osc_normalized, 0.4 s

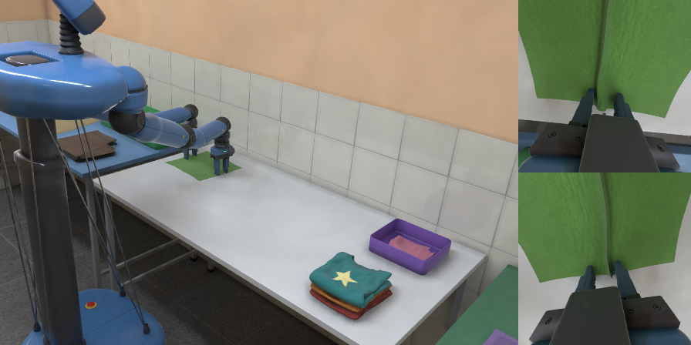R 693 -33 13, 0 0 -100, 100 -9 0, 38. L 715 203 13, 0 0 -100, -100 9 0, 39. Base. Camera -817 -1533 953, 70 59 -40, 66 -75 5

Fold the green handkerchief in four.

[0.001, 0.015, -0.006, 0.000, 0.000, 0.000, 0.42, -0.002, 0.013, 0.000, 0.003, 0.012, 0.000, 0.43, 0.000, 0.000, 0.000]
